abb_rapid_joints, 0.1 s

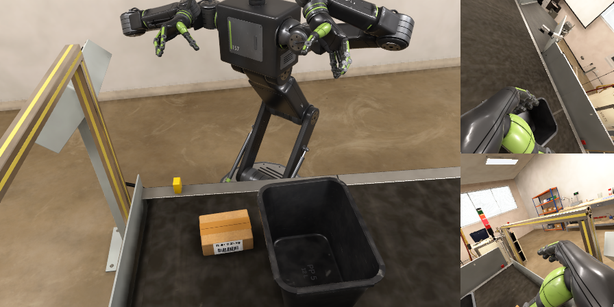R joints 89 40 -61 143 -143 86 -46, 412 -17 494, 44 79 -44, 90 -37 24, 96, tips 15 -12 123, 21 106 124, 4 106 125, -13 107 122, -28 104 102. L joints 5 104 40 126 67 -112 171, 374 470 569, 91 20 -36, 34 -85 40, 83, tips 15 3 124, 21 -94 125, 4 -96 125, -13 -97 122, -28 -97 106. Torso joints 434. Camera 1167 871 1012, -56 -52 -64, -64 76 -6
T_ROB_R: MoveAbsJ [89.4,40.5,-61.1,143.4,-142.8,85.8,-45.9], vmax, fine, tool0;
T_ROB_R: g_MoveTo 96.0;
T_ROB_R: Set_thumb [14.9,-12.0,123.1];
T_ROB_R: Set_index [21.1,105.6,124.2];
T_ROB_R: Set_middle [3.9,106.3,125.3];
T_ROB_R: Set_ring [-12.6,106.7,121.6];
T_ROB_R: Set_little [-28.2,104.3,102.2];
T_ROB_L: MoveAbsJ [5.1,104.4,40.0,125.6,67.1,-112.0,170.9], vmax, fine, tool0;
T_ROB_L: g_MoveTo 82.9;
T_ROB_L: Set_thumb [15.2,2.6,124.3];
T_ROB_L: Set_index [21.0,-94.3,125.5];
T_ROB_L: Set_middle [4.0,-96.4,125.3];
T_ROB_L: Set_ring [-12.5,-96.8,121.6];
T_ROB_L: Set_little [-28.2,-97.5,106.0];
Set_torso [434.2];

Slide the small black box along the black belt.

T_ROB_R: MoveAbsJ [89.4,40.4,-61.1,143.3,-142.9,85.7,-45.9], vmax, fine, tool0;
T_ROB_L: MoveAbsJ [6.3,98.4,37.8,128.9,62.4,-110.6,164.2], vmax, fine, tool0;
T_ROB_L: g_MoveTo 61.2;
T_ROB_L: Set_thumb [15.2,-10.4,124.3];
T_ROB_L: Set_index [21.0,-82.3,125.5];
T_ROB_L: Set_middle [4.0,-84.4,125.3];
T_ROB_L: Set_ring [-12.5,-84.8,121.6];
T_ROB_L: Set_little [-27.2,-86.5,108.9];
